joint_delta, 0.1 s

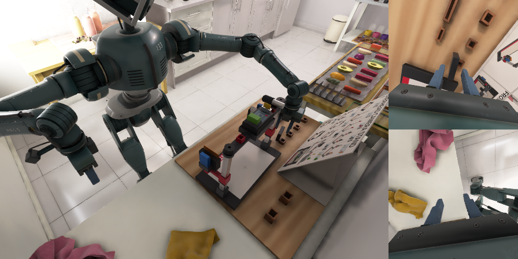R joints 110 82 -93 119 100 -103 -52, 350 -370 1017, 0 0 -100, -100 0 0, 48. L joints 88 47 -101 63 95 -78 -59, 566 381 855, 1 0 -100, 96 26 1, 40. Torso joints 359. Base. Camera 803 -380 1544, -52 47 -71, 67 74 0

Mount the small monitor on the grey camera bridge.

L482496501494495516500500 B500500500
